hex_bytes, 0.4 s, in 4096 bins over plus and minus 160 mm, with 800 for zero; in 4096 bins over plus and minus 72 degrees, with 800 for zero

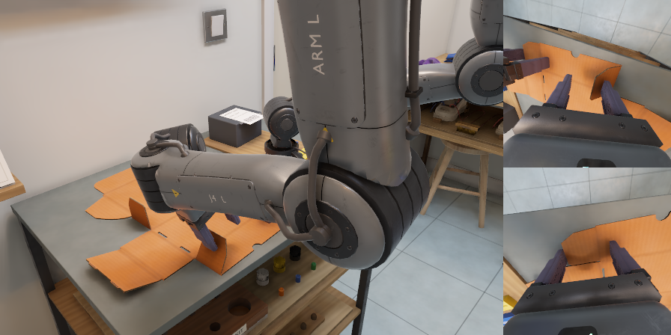R 52 509 746, -2 100 -2, -66 -3 -75, 81. L -64 464 608, 24 93 28, -62 37 -70, 56. Base. Camera 522, -1 48 88, 100 2 0

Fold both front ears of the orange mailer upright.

8058138028008008002778078359AE800800800678800800800
